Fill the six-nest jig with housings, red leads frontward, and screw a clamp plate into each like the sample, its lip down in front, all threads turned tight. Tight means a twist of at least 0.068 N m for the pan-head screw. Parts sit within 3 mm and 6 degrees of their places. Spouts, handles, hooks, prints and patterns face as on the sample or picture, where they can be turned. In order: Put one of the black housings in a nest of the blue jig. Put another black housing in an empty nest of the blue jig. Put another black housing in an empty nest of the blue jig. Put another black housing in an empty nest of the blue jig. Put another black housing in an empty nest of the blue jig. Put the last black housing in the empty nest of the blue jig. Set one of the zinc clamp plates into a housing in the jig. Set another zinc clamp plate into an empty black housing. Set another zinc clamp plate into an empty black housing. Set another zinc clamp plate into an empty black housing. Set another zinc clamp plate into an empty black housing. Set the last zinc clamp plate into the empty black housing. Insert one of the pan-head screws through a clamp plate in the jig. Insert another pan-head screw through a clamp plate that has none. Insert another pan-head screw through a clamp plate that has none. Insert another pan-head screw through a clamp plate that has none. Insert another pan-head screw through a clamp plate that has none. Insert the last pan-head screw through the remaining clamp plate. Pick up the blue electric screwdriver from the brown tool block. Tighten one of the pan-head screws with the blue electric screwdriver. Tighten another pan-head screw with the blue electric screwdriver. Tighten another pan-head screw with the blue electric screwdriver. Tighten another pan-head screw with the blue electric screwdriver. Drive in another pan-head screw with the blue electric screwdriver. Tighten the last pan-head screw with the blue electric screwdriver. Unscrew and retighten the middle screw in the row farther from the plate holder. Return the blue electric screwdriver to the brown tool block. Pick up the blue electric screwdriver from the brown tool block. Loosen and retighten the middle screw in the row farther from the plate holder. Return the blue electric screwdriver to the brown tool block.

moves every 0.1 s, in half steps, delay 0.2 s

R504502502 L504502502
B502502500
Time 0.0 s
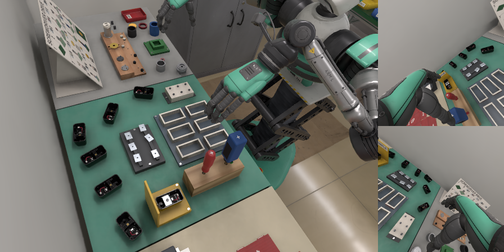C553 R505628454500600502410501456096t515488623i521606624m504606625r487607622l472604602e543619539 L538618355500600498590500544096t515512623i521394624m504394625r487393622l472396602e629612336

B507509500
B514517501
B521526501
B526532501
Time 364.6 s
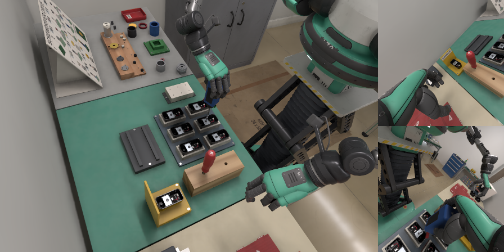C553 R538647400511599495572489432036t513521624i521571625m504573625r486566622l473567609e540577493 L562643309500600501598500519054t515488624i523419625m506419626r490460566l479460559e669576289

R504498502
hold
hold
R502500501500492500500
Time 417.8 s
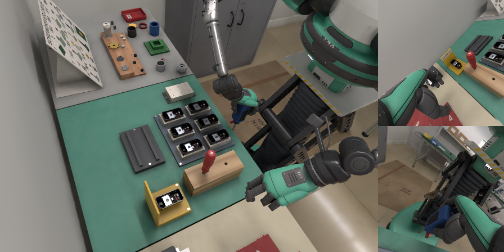C553 R572683411510599507593489534036t512521624i522571625m504573625r487566622l473567609e534593465 L562643309500600501598500519054t515488624i523419625m506419626r490460566l479460559e669575289

hold
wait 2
R500498500
R496498498
R493500496
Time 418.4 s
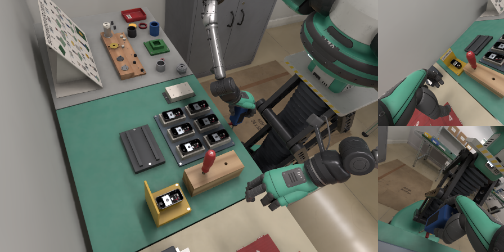C553 R570685410509599507593489534036t512521624i523571625m504573625r487566622l473567609e534593464 L562643309500600501598500519054t515488624i523419625m506419626r490460566l479460559e669575289

R492500498
R490500497
R488500497
R491500496
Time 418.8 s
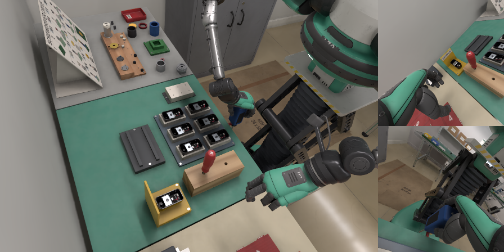C553 R569684410510599507593489535036t512521624i523571625m504573625r487566622l473567609e534593464 L562643309500600501598500519054t515488624i523419625m506419626r490460566l479460559e669575289

hold
hold
hold
hold
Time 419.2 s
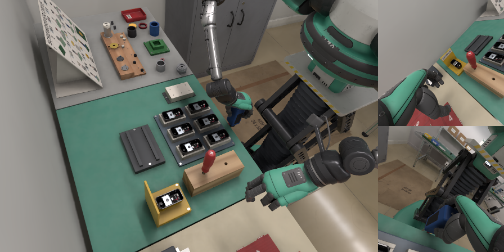C553 R567684409510599507593488535036t512521624i523571625m504573625r487566622l473567609e534594463 L562643309500600501598500519054t515488624i523419625m506419626r490460566l479460559e669575289

R509500504
R518498509
R524494514
R524486514
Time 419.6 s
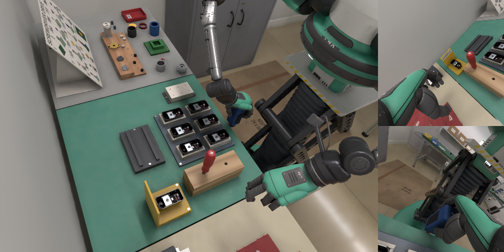C553 R567684409510599507593488535036t512521624i523571625m504573625r487566622l473567609e534594463 L562643309500600501598500519054t515488624i523419625m506419626r490460566l479460559e669575289

R518466509e496484503
R509444504e495472506
R504422502e495464511
R502408501e497458516
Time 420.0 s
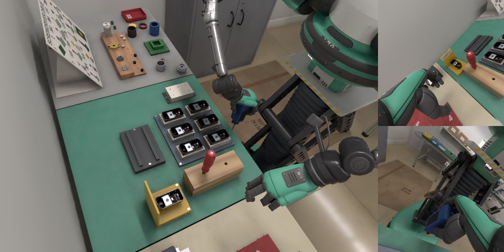C553 R571681411509599506593489534036t512521624i523571625m504573625r487566622l473567609e534592466 L562643309500600501598500519054t515488624i523419625m506419626r490460566l479460559e669575289

R501398503t507541483r501497499e498456517
R503396504e500458513
R499400502e501460512
R490408497500504500500e502462510
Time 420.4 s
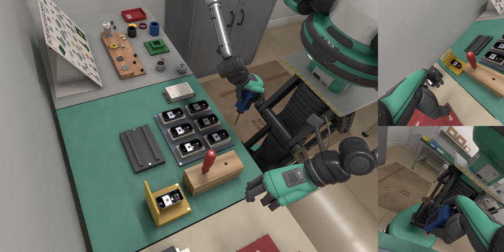C553 R571662411509599506593489534036t512521624i523571625m504573625r487566622l473567609e533582471 L562643309500600501598500519054t515488624i523419625m506419626r490460566l479460559e669575289

R463430489500512500500e502474505
R436456480501520498500e500486496
R415478474501526498500
R407494472500528500500
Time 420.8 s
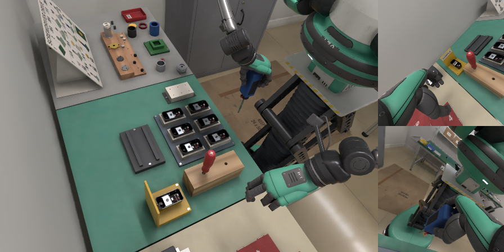C553 R567643410509599506595489531036t513521624i523571625m504573625r487565622l473567609e534574476 L562643309500600501598500519054t515488624i523419625m506419626r490460566l479460559e669575289

R411502472502526501500
R422502473501524503500e492508463
R438510481499520502500e492508465
R459520489499514502500e493512468
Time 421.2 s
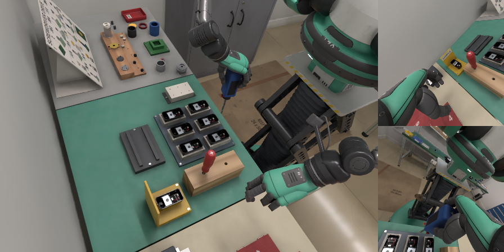C553 R548640404512599504599488512036t513521624i523571625m504573625r487565622l473567609e534574475 L562643309500600501598500519054t515488624i523419625m506419626r490460566l479460559e669575289

R480522495
R496520498
R504514502
R504506502
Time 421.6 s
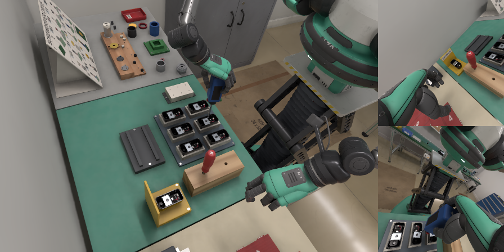C553 R538643400512599503599488501036t513521624i523571625m504573625r487565622l473567609e533575472 L562643309500600501598500519054t515488624i523419625m506419626r490460566l479460559e669576289

hold
hold
Rt504541483i497476492
hold
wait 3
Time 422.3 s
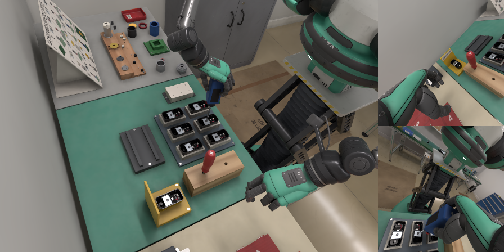C553 R538645400511599503599489501036t513521624i522571625m504573625r487565622l473567609e533576472 L562643309500600501598500519054t515488624i523419625m506419626r490460566l479460559e669576289

hold
R505500504
hold
R505504504
R503510504
R503512504
R504512502
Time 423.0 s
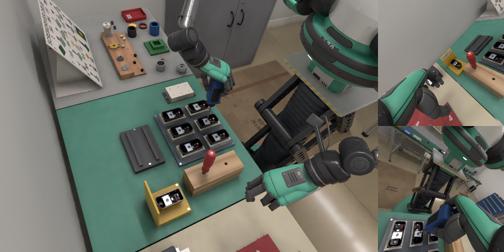C553 R538646400511599503599489501036t513521624i522571625m504573625r487565622l473567609e533576472 L562643309500600501598500519054t515488624i523419625m506419626r490460566l479460559e669576289

R504510502
hold
R503508504
R503504504
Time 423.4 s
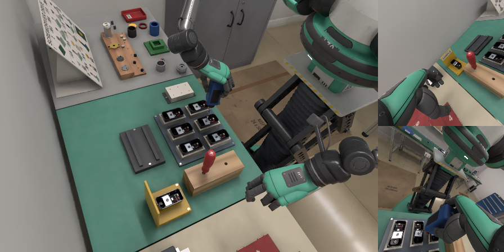C553 R538647400511599503599489501036t513521624i522571625m504573625r487565622l473567609e533577472 L562643309500600501598500519054t515488624i523419625m506419626r490460566l479460559e669576289

hold
R503506504500498500500
hold
hold
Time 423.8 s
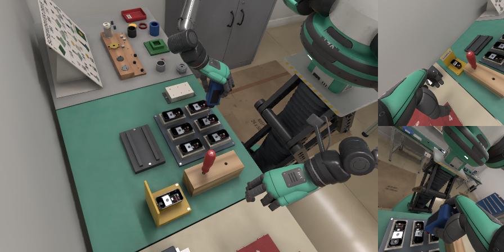C553 R538647400511599503599489501036t513521624i521571625m504573625r487565622l473567609e533577472 L562643309500600501598500519054t515488624i523419625m506419626r490460566l479460559e669576289

hold
R503506504500498500500
hold
Rt504541484
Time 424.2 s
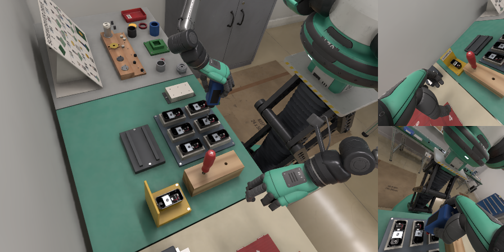C553 R538647400511599503599489502036t513521624i521571625m504573625r487565622l473567609e533577472 L562643309500600501598500519054t515488624i523419625m506419626r490460566l479460559e669576289

hold
hold
R503506504500498500500
hold
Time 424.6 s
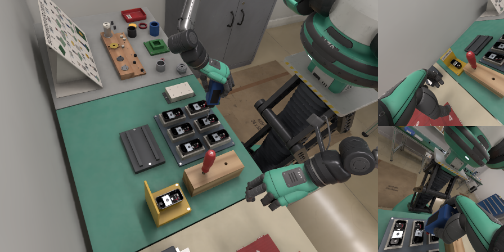C553 R538647400511599503599489503036t513521624i521571625m504573625r487566622l473567609e533577472 L562643309500600501598500519054t515488624i523419625m506419626r490460566l479460559e669576289

hold
hold
R504506500502498501500
hold
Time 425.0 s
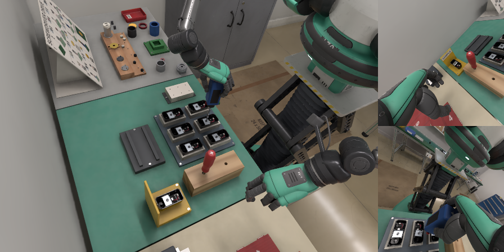C553 R538647401511599503599489504036t513521624i521571625m504573625r487566622l473567609e533577472 L562643309500600501598500519054t515488624i523419625m506419626r490460566l479460559e669576289

hold
hold
R501506503501498498500
hold
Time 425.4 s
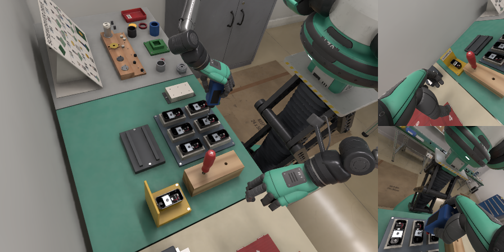C553 R538647400510599503599490504036t513521624i521571625m504573625r487566622l473567609e533577471 L562643309500600501598500519054t515488624i523419625m506419626r490460566l479460559e669576289

R503506504500498500500
hold
Rt503541484
hold
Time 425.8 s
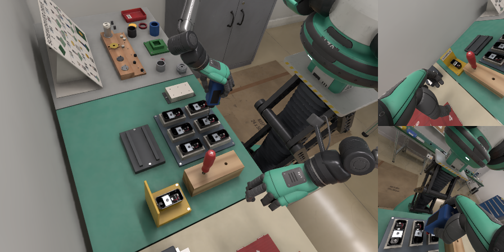C553 R538647400511599504599489505036t513521624i521571625m504573625r487566622l473567609e533577470 L562643309500600501598500519054t515488624i523419625m506419626r490460566l479460559e669576289

hold
R503506504
hold
hold
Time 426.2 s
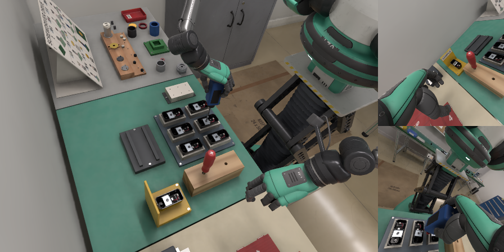C553 R538647400511599504599489506036t512521624i521571625m504573625r487566622l473567609e533577470 L562643309500600501598500519054t515488624i523419625m506419626r490460566l479460559e669576289

hold
hold
hold
hold
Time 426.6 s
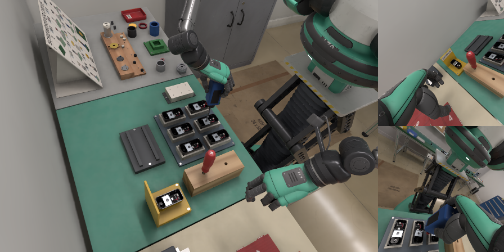C553 R538647400511599504599489506036t512521624i521571625m504573625r487566622l473567609e533577471 L562643309500600501598500519054t515488624i523419625m506419626r490460566l479460559e669576289

hold
hold
hold
hold
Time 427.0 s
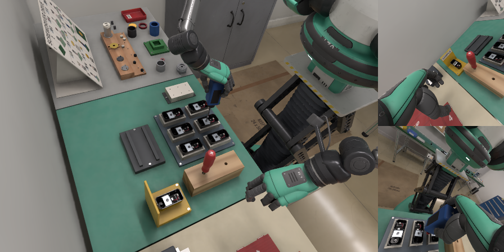C553 R538647400511599504599489506036t512521624i521571625m504573625r487566622l473567609e533577471 L562643309500600501598500519054t515488624i523419625m506419626r490460566l479460559e669576289

hold
hold
hold
hold
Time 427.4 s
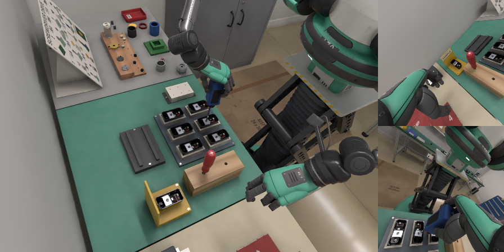C553 R538647400511599504599489506036t512521624i521571625m504573625r487566622l473567609e533577471 L562643309500600501598500519054t515488624i523419625m506419626r490460566l479460559e669576289

hold
hold
hold
hold
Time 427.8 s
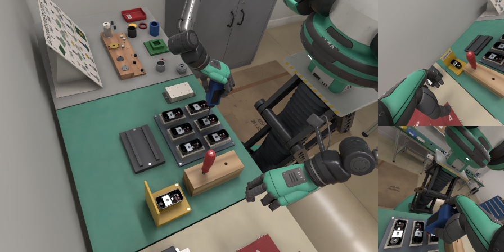C553 R538647400511599504599489506036t512521624i521571625m504573625r487566622l473567609e533577471 L562643309500600501598500519054t515488624i523419625m506419626r490460566l479460559e669576289

hold
Rt505541484m501484495r501496499
hold
hold
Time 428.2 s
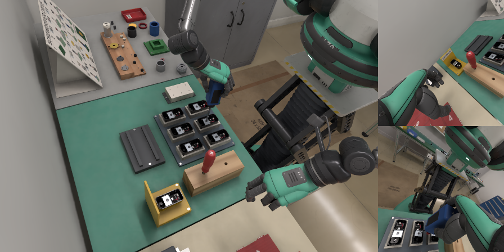C553 R538647400511599503599489506036t511522624i521571625m504573625r487566622l473567609e533577471 L562643309500600501598500519054t515488624i523419625m506419626r490460566l479460559e669576289

hold
hold
hold
hold
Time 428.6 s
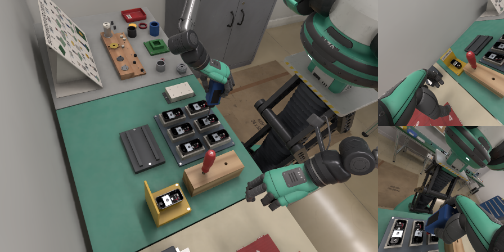C553 R538647400511599503599489506036t511522624i522571625m505573625r487566622l473567609e533577471 L562643309500600501598500519054t515488624i523419625m506419626r490460566l479460559e669576289

hold
hold
hold
hold
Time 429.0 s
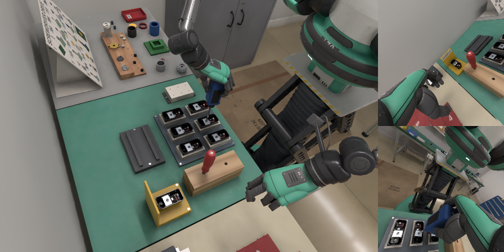C553 R538647400511599503599489506036t511521624i522571625m505573625r487566622l473567609e533577471 L562643309500600501598500519054t515488624i523419625m506419626r490460566l479460559e669576289

hold
hold
hold
hold
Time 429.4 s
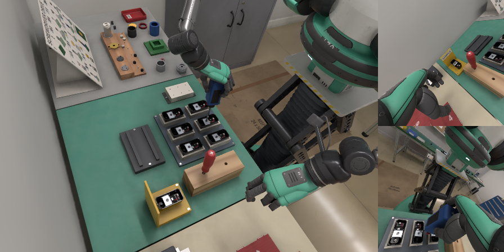C553 R538647400511599503599489506036t511521624i522571625m505573625r487566622l473567609e533577471 L562643309500600501598500519054t515488624i523419625m506419626r490460566l479460559e669576289

hold
hold
hold
hold
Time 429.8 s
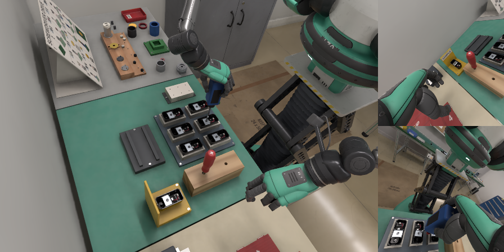C553 R538647400511599503599489506036t511521624i522571625m505573625r487566622l473567609e533577471 L562643309500600501598500519054t515488624i523419625m506419626r490460566l479460559e669576289

Rt506541484
hold
hold
hold
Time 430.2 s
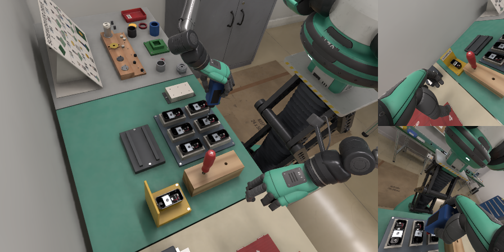C553 R538647400511599503599489506036t512521624i522571625m505573625r487566622l473567609e533577471 L562643309500600501598500519054t515488624i523419625m506419626r490460566l479460559e669576289

hold
hold
hold
hold
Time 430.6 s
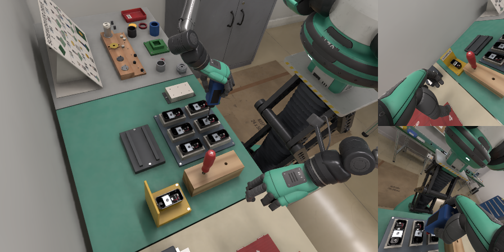C553 R538647400511599503599489506036t512521624i522571625m505573625r487566622l473567609e533577471 L562643309500600501598500519054t515488624i523419625m506419626r490460566l479460559e669576289

hold
hold
hold
hold
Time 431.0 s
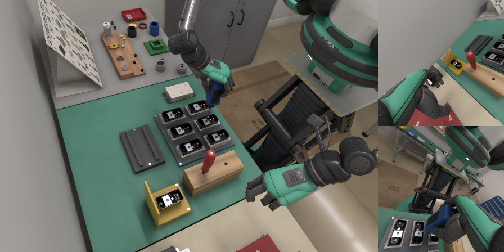C553 R538647400511599503599489506036t512521624i522571625m505573625r487566622l473567609e533577471 L562643309500600501598500519054t515488624i523419625m506419626r490460566l479460559e669576289

hold
hold
hold
hold
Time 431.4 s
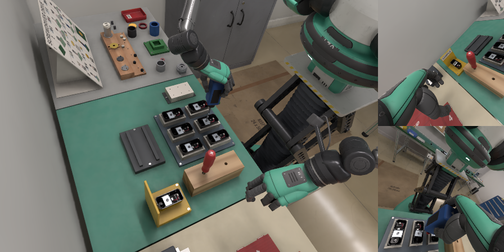C553 R538647400511599503599489506036t512521624i522571625m505573625r487566622l473567609e533577471 L562643309500600501598500519054t515488624i523419625m506419626r490460566l479460559e669576289

R503500504500504500500
R503492504500508500500
R502490501500502500500
R501492498500492500500
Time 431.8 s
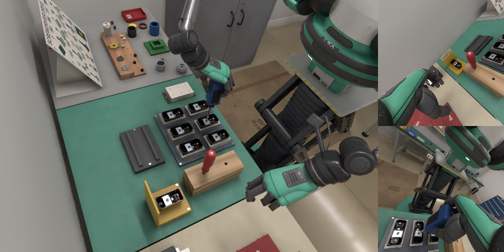C553 R538647400511599503599489505036t512521624i522571625m505573625r487566622l473567609e533577471 L562643309500600501598500519054t515488624i523419625m506419626r490460566l479460559e669576289

R499496493500478500500
R495500488500466500500
R492500485500460500500e494506421
R493500483502460501500e497502419
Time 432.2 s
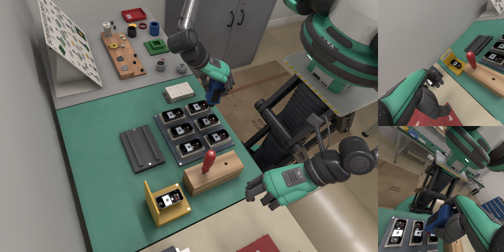C553 R537645400511599504599489510036t512521624i522571625m505573625r487566622l473567609e533577469 L562643309500600501598500519054t515488624i523419625m506419626r490460566l479460559e669576289

R495500487502470501500
R498500495500480500500
hold
hold
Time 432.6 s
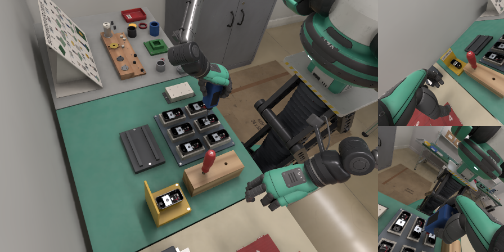C553 R535645396509599507593489536036t512521624i522571625m505573625r487566622l473567609e532576458 L562643309500600501598500519054t515488624i523419625m506419626r490460566l479460559e669576289

R503498504
hold
hold
hold
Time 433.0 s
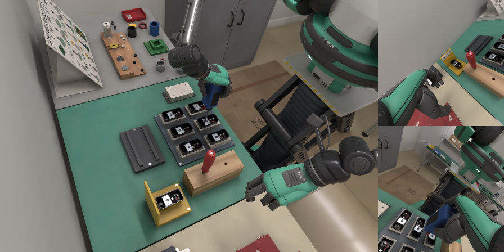C553 R535645396509599507591488540036t512521624i522571625m505573625r487566622l473567609e532576456 L562643309500600501598500519054t515488624i523419625m506419626r490460566l479460559e669576289

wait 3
R504502502
R501504503
R501506503t506541484i499477493m499484495r500498499
R503508504
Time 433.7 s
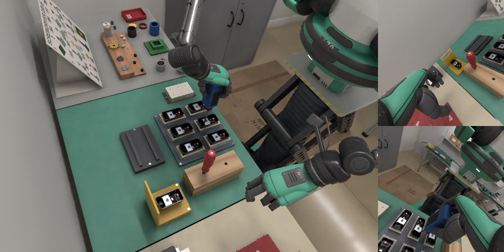C553 R535646396509599507591488540036t512521624i522571625m505573625r487566622l473567609e532577456 L562643309500600501598500519054t515488624i523419625m506419626r490460566l479460559e669576289

R504510502
R504510502r501497499
R505506503
R507502504
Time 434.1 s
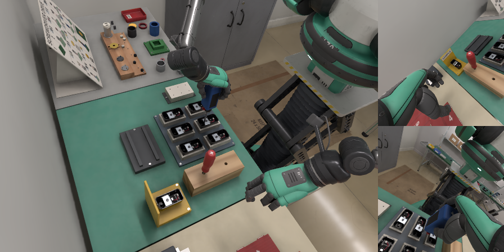C553 R534648396509599508591488540036t512521624i522571625m504573625r486565621l473567609e532578456 L562643309500600501598500519054t515488624i523419625m506419626r490460566l479460559e669576289

R509500504
hold
R508498502
R508498502
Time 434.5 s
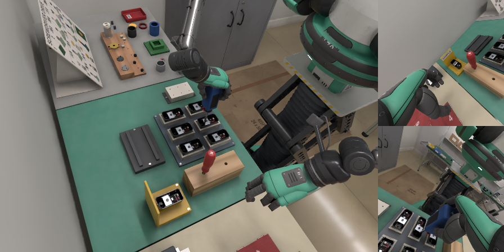C553 R535649396509599508591489540036t513521624i522571625m504573625r486565621l473567609e532578456 L562643309500600501598500519054t515488624i523419625m506419626r490460566l479460559e669576289

R508498502
R507498504
R507498504
hold
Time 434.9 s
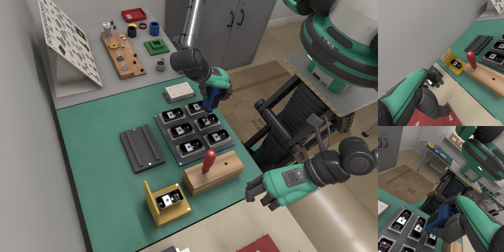C553 R536648396509599507591489540036t513521624i522571626m504573625r486565621l473567609e532578457 L562643309500600501598500519054t515488624i523419625m506419626r490460566l479460559e669576289

R505500503
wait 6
R501498503
R496498503
R496498505t504541484
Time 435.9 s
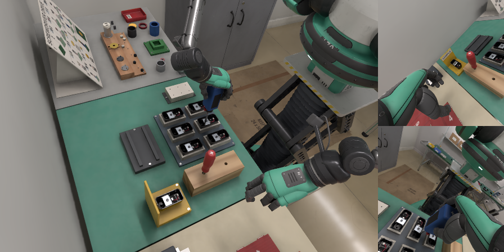C553 R536648396509599507591489540036t513521624i522571626m504573626r486565621l473567609e532578457 L562643309500600501598500519054t515488624i523419625m506419626r490460566l479460559e669576289

R499498506
R504498506
hold
hold
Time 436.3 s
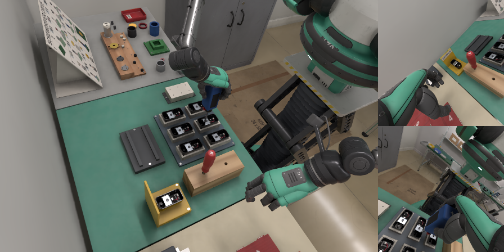C553 R535648397509599507591489540036t512521624i522571626m504573626r486565621l473567609e532578457 L562643309500600501598500519054t515488624i523419625m506419626r490460566l479460559e669576289

hold
R505500503
R507500504
hold
R507498504
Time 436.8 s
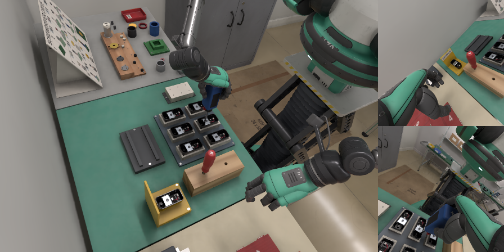C553 R535648397509599507591489540036t512521624i522571626m504573626r486565621l473567609e532578457 L562643309500600501598500519054t515488624i523419625m506419626r490460566l479460559e669576289

R507498504
R507498504
hold
hold
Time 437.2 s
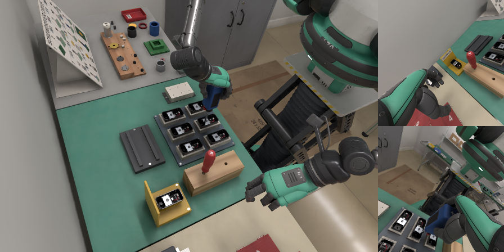C553 R536648397509599507591489540036t512521624i522571626m504573626r486565621l473567609e532578458 L562643309500600501598500519054t515488624i523419625m506419626r490460566l479460559e669576289

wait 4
R500498500
R497494496
R499484497e501496467
R502474501
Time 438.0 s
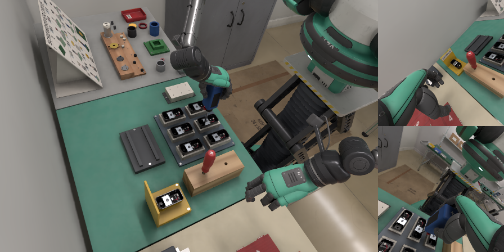C553 R535648397509599507591489540036t512521624i522571626m504573626r486565621l473567609e532578458 L562643309500600501598500519054t515488624i523419625m506419626r490460566l479460559e669576289

R510476512
R517486524
R523494531503502499500
R525500535
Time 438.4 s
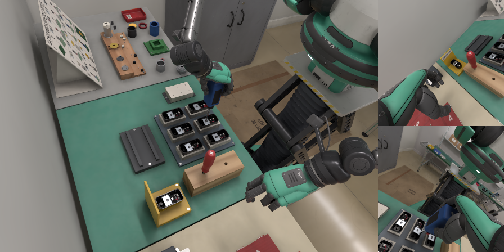C553 R536644398509599507591489540036t512521624i522571626m504573626r486565621l473567609e532575458 L562643309500600502598500519054t515488624i523419625m506419626r490460566l479460559e669575289

R520506528
R511510514500502500500
R506508505
hold
